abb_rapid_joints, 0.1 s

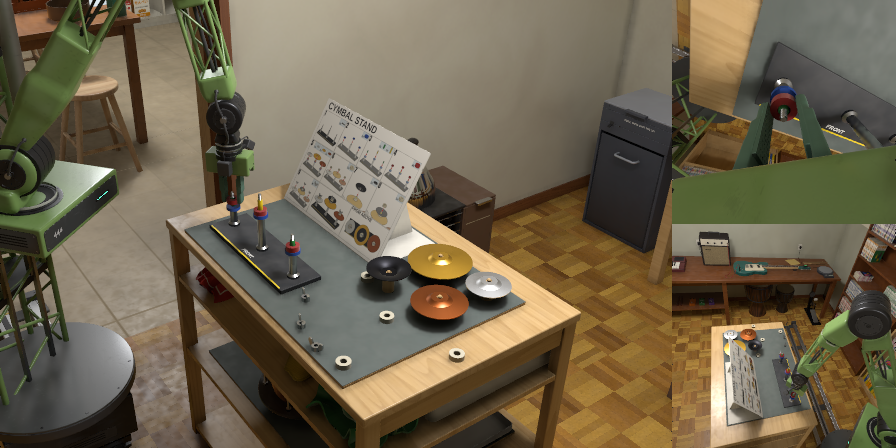R joints -16 30 138 0 12 -75, 565 141 849, 1 0 -100, 100 2 1, 30. Torso joints 573. Base. Camera 1316 -1473 1805, -25 83 -50, 96 29 0
MoveAbsJ [-15.7,29.5,138.3,-0.4,11.9,-75.1], vmax, fine, tool0;
g_MoveTo 30.3;
Set_torso [572.9];
Set_base [0.0,0.0,0.0];

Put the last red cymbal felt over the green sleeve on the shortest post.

MoveAbsJ [-15.7,30.4,138.6,-0.5,10.7,-75.0], vmax, fine, tool0;
g_MoveTo 20.5;
